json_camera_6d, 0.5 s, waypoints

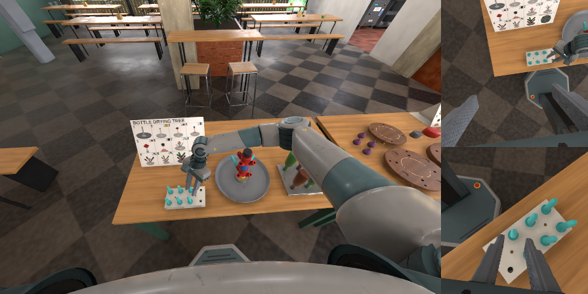R -143 211 718, -27 82 51, -75 -51 43, 36. L -384 -162 257, 0 64 77, 100 -6 5, 128. Base. Camera 818, 0 -64 -77
{"right": {"position": [-0.143, 0.211, 0.718], "rotation": [-0.609, 0.267, -0.747, -0.748, -0.508, 0.427], "gripper": 0.036}, "left": {"position": [-0.384, -0.162, 0.257], "rotation": [-0.072, -0.766, 0.638, 0.997, -0.055, 0.046], "gripper": 0.128}, "base": [0.000, 0.000, 0.000]}

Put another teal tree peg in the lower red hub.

{"right": {"position": [-0.160, 0.264, 0.747], "rotation": [-0.597, 0.264, -0.757, -0.755, -0.505, 0.419], "gripper": 0.036}, "left": {"position": [-0.384, -0.162, 0.257], "rotation": [-0.072, -0.767, 0.638, 0.997, -0.055, 0.047], "gripper": 0.128}, "base": [0.000, 0.000, 0.000]}
